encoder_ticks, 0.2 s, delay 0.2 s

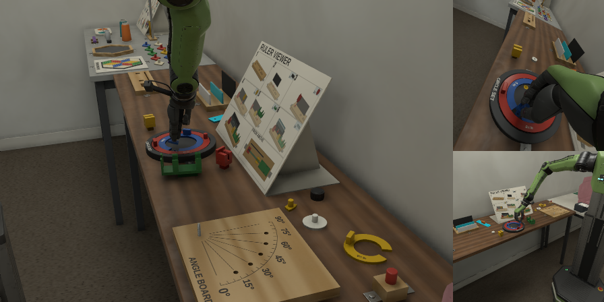R joints -51 74 84 -2 99, 287 -559 63, 5 13 -99, 91 -42 -1, 5, tips 15 36 124, 23 56 125, 6 56 126, -10 39 61. Torso joints 822. Base. Camera -823 -179 548, 82 -39 -42, -44 -90 -2
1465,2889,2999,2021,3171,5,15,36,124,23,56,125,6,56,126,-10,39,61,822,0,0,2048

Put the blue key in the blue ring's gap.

1480,2870,2997,2014,3149,0,16,42,123,23,53,124,6,52,124,-10,39,61,822,0,0,2048
